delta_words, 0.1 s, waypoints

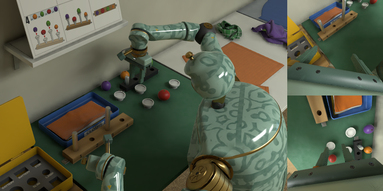R 45 1014 1456, 0 100 -1, -75 1 66, 40. L -66 1039 977, -18 68 71, 97 26 -1, 110. Base. Camera 1172, 4 60 80, 100 -7 0

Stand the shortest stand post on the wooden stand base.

R left 16 down 38 away 102 tipaway 0 L near 1 tipaway 0 open 1 B500500500
